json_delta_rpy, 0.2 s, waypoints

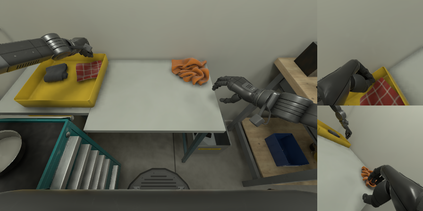R 424 -250 91, 41 29 -87, 71 50 50, 41, tips 15 19 124, 21 75 125, 4 75 125, -12 75 122, -27 77 110. L 674 352 94, 32 0 -95, -95 0 -32, 0, tips 13 -49 121, 20 -48 124, 4 -50 125, -12 -49 121, -28 -51 109. Base. Head 0 55. Camera 73 0 527, 56 0 -83, 0 -100 0

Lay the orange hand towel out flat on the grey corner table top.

{"right": {"position": {"x": -0.4, "y": 0.0, "z": 0.3}, "thumb": {"thumb_x": 0.2, "thumb_y": 0.2, "thumb_z": 0.0}, "middle": {"middle_x": 0.0, "middle_y": 0.1, "middle_z": 0.0}, "ring": {"ring_x": 0.0, "ring_y": -0.5, "ring_z": 0.0}, "little": {"little_x": 0.1, "little_y": -0.3, "little_z": 0.0}}, "left": {"position": {"x": -36.0, "y": -14.0, "z": 25.7}, "rotation": {"roll": 0.1, "pitch": 3.3, "yaw": -3.1}, "thumb": {"thumb_x": 4.9, "thumb_y": -15.9, "thumb_z": -7.9}, "index": {"index_x": -0.9, "index_y": 10.5, "index_z": -5.0}, "middle": {"middle_x": 0.8, "middle_y": 6.4, "middle_z": -3.1}, "ring": {"ring_x": 0.0, "ring_y": -2.2, "ring_z": 0.1}, "little": {"little_x": -0.1, "little_y": -2.2, "little_z": 0.1}}, "base": {"forward": 0.1, "left": 0.0, "turn_left": 0.0}}
